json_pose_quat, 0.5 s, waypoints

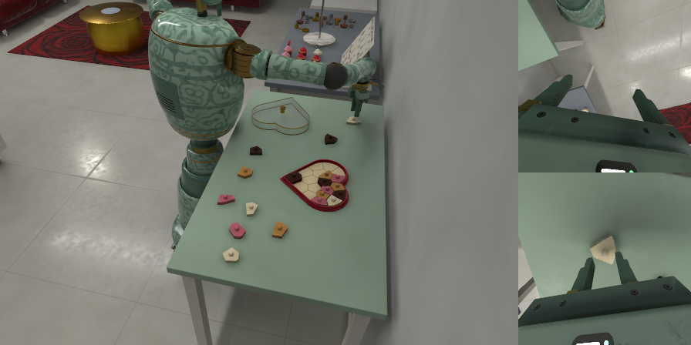R 504 -463 930, 0 0 -100, -61 -79 0, 38. L 334 300 1220, 0 0 -100, 0 100 0, 110. Base. Camera -805 -1167 1842, 53 52 -67, 71 -70 1
{"right": {"position": [0.504, -0.463, 0.930], "rotation": [0.001, 0.946, -0.324, -0.002], "gripper": 0.038}, "left": {"position": [0.334, 0.300, 1.220], "rotation": [0.001, 0.000, 1.000, 0.001], "gripper": 0.110}, "base": [0.000, 0.000, 0.000]}

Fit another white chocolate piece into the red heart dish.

{"right": {"position": [0.504, -0.463, 0.899], "rotation": [0.001, 0.946, -0.323, -0.002]}}
